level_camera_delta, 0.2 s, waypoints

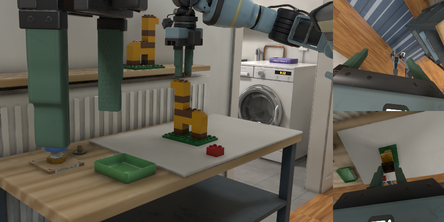R 50 107 1090, 0 100 1, 66 -1 75, 31. L -61 61 299, 0 100 0, 16 0 99, 110. Base. Camera 1103, 1 20 98, 100 -3 0

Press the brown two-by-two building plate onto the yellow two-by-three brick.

R500500500500500500470 L500500500 B500500500
